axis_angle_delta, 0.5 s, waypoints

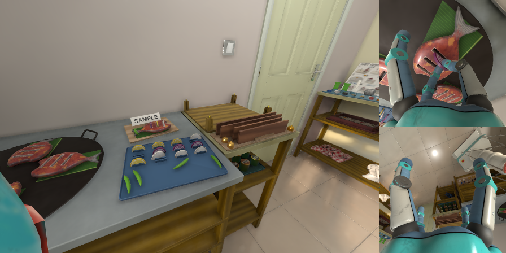R 301 -379 424, 0 0 -100, 0 100 0, 126, tips 0 -73 123, 72 0 123, 0 72 123, -72 0 123. L -80 729 59, 0 0 -100, -78 63 0, 0, tips 0 7 123, 75 0 121, 0 -6 123, -75 0 122. Base. Head 40 27. Camera 146 59 334, 68 57 -45, 64 -77 0

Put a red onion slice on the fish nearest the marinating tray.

right position: 0.1 0.0 0.0; index: 0.0 0.0 0.0
left position: -0.1 0.0 -0.7; rotation: 0.01 0.00 -1.00 1.3; thumb: 0.0 -0.9 -0.5; index: 0.0 0.0 0.0; middle: 0.0 1.3 -0.8; ring: 0.0 0.0 0.0
base: -0.1 0.0 0.1
